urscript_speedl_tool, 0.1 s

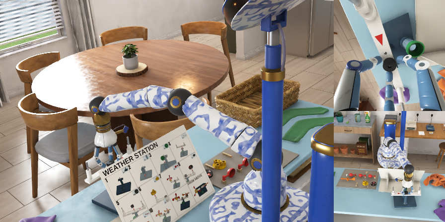R -314 891 1422, 1 100 1, 2 1 -100, 40, tips 0 -28 146, 24 14 147, -24 14 146. Base. Camera 1048, -4 43 90, 100 10 0

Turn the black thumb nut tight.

speedl(in_tool([-0.002, 0.004, 0.000, 0.02, -0.02, -2.07]), a=5)
rq_move(183)
set_thumb([0.000, 0.000, 0.000])
set_index([0.000, 0.000, 0.000])
set_middle([0.000, 0.000, 0.000])
set_base([0.000, 0.000, 0.00])
